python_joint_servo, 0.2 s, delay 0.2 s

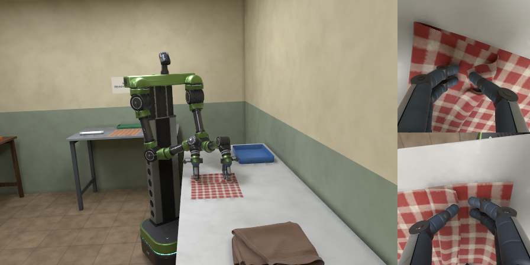R joints -34 4 110 -36 -94 -123, 467 -41 19, 0 0 -100, -85 53 0, 16, tips 0 -17 145, 12 16 147, -12 16 147. L joints -10 12 99 7 -72 170, 592 118 18, 0 0 -100, 94 -35 0, 16, tips 0 17 146, 12 -16 146, -12 -16 146. Torso joints 568. Base. Camera 1992 -1002 709, -82 53 -21, 55 83 -4
right.servo_j([-0.589, 0.067, 1.922, -0.630, -1.638, -2.151])
right.gripper.move(0.016)
right.move_thumb(0.000, -0.017, 0.145)
right.move_index(0.012, 0.016, 0.147)
right.move_middle(-0.012, 0.016, 0.147)
left.servo_j([-0.175, 0.216, 1.730, 0.120, -1.251, 2.965])
left.gripper.move(0.016)
left.move_thumb(0.000, 0.017, 0.146)
left.move_index(0.012, -0.016, 0.146)
left.move_middle(-0.012, -0.016, 0.146)
torso.move(0.568)
base.move(0.000, 0.000, 0.000)

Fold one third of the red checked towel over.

right.servo_j([-0.571, 0.069, 1.914, -0.614, -1.624, -2.157])
right.gripper.move(0.031)
right.move_thumb(0.000, -0.026, 0.146)
right.move_index(0.012, 0.026, 0.146)
right.move_middle(-0.012, 0.023, 0.147)
left.servo_j([-0.179, 0.238, 1.699, 0.117, -1.256, 2.969])
left.gripper.move(0.032)
left.move_thumb(0.000, 0.026, 0.145)
left.move_index(0.012, -0.026, 0.147)
left.move_middle(-0.012, -0.026, 0.147)
